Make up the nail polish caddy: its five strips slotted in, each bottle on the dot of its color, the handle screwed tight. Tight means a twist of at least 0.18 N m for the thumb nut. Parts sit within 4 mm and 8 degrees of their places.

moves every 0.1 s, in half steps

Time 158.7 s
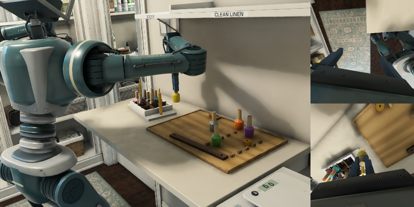C519 R513593564500600500516500401015e527548488 L377569593500600501530500404110e302527590

R438490583
R438492583
R441498581
R447504572
R462508550
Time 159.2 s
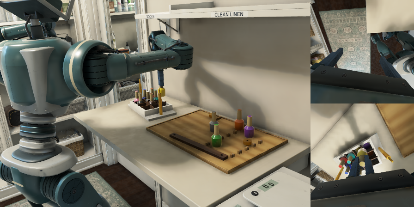C519 R499593583499600500516500401015e519548511 L377569593500600500530500404110e302527590

R477512530
R489510512
R498504504
hold
hold
hold
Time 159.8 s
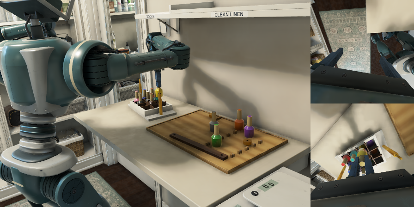C519 R496594587499600501516501401015e517549515 L377569593500600500530500404110e302527590

R501514497501500502500
R501530497
R502540499
R501540502
R500538500e500508500
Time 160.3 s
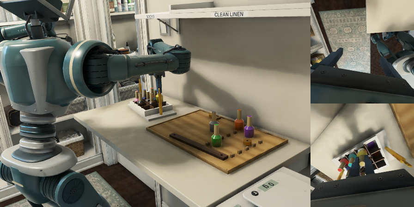C519 R496603587499600501516501401015e517552514 L377569593500600500530500404110e302527590

R500534500e500506500
R502526499e501510497
R502520499
R500512500
hold
hold
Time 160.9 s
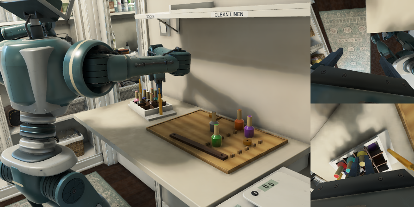C519 R496608587499600501516501401015e517554514 L377569593500600500530500404110e302527590

hold
R500500500
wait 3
R500500500500500500515
hold
hold
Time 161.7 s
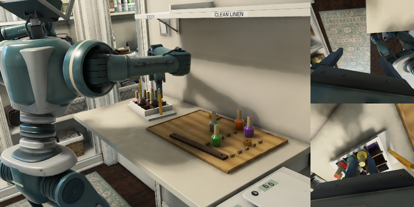C519 R496608587499600501516501401028e517554514 L377569593500600500530500404110e302527590

hold
R500494500
R500478500
R500460500
R500450500
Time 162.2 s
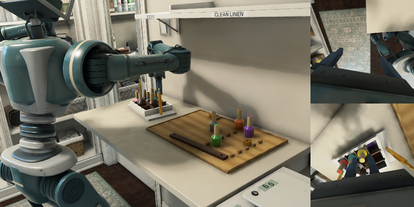C519 R496602587499600501516501401030e517552514 L377569593500600500530500404110e302527590

R503454491498500501504
R511468471
R523482445
R537488422
R544488405
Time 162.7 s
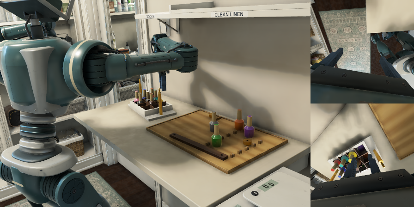C519 R502595574498600501516501401034e523549504 L377569593500600500530500404110e302527590

R545492399
R545494399
R544496398
R546496397
R546496397
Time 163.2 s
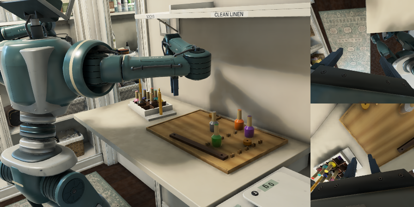C519 R514594546499600501516501401034e529549475 L377569593500600500530500404110e302527590

R547498398
R545498399
R545498399
R544500398
R545502399
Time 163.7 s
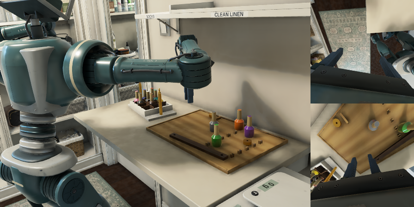C519 R525593521499600501516501401034e523547446 L377569593500600500530500404110e302527590

R545502399
R545502399
R545504399497500499500
R545506399e451494432
R543508403e452500440
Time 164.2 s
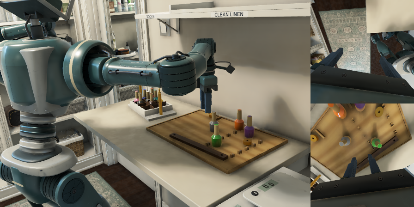C519 R539595491499600500516500401034e510545424 L377569593500600500530500404110e302527590

R538510417
R526512442
R515510466
R507506486
hold
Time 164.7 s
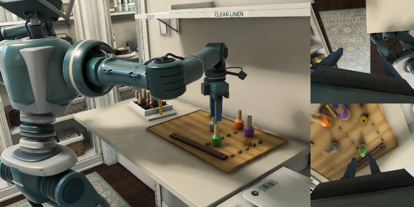C519 R544597480500600500516500401034e503544416 L377569593500600500530500404110e302527590

hold
hold
hold
R502514499
R503528498
R503540498
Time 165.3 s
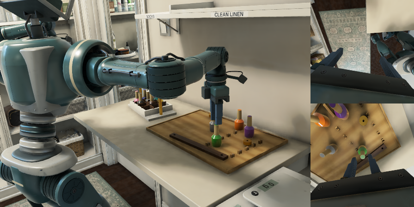C519 R544601480500600500516500401034e503544416 L377569593500600500530500404110e302527590

R502542499
R500540500
R500530500
R500516500
hold
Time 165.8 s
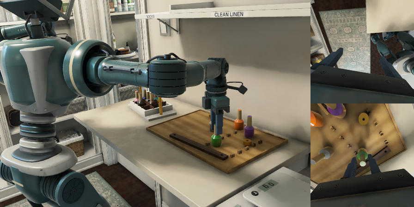C519 R544609480500600500516500401034e504543417 L377569593500600500530500404110e302527590

hold
R498500501502500499466
hold
hold
hold
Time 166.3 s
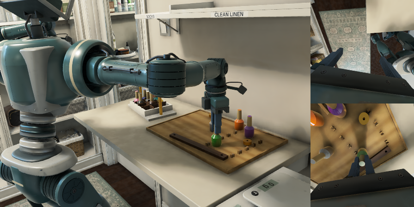C519 R544609480500600500516500401015e503543417 L377569593500600500530500404110e302527590

hold
hold
R500496500
R500482500
R498466501
R491464508
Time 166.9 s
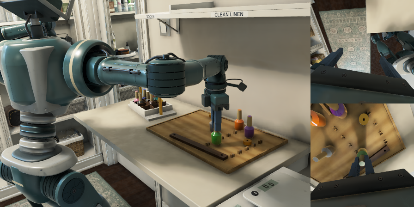C519 R544605480500600501516500401015e503543416 L377569593500600500530500404110e302527590

R481468518
R463474537
R442478556e520510518
R431480569
R425482575
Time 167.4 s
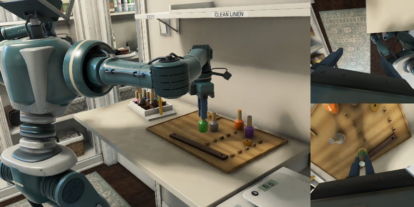C519 R534599489500600500516500401015e507545420 L377569593500600500530500404110e302527590

R425486578
R428488580
R431488583
R432488585
R433490586
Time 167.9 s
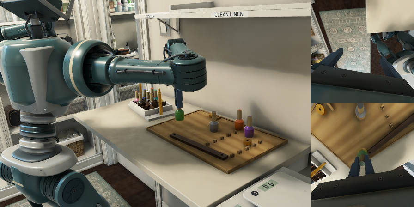C519 R513594513500600500516500401015e520546438 L377569593500600501530500404110e302527590

R436492587
R438492590e534502615 Le500502500
R441492591
R443494591
R445496593
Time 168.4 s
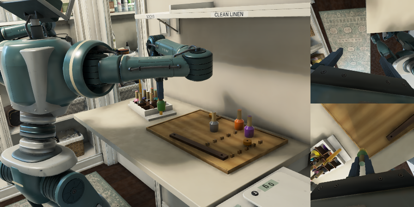C519 R498593535499600500516500401015e528548469 L377569593500600501530500404110e302527590

R447496596
R450496597
R452498597502500499500
R455500598
R458504596e465494594
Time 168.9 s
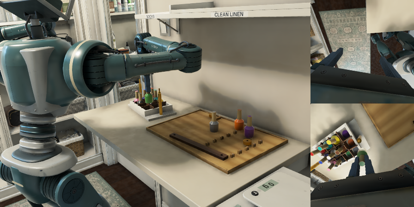C519 R483592563499600500516500401015e524548500 L377569593500600501530500404110e302527590

R463506585503500501500e465492577
R473510564
R485510542
R495508518
hold
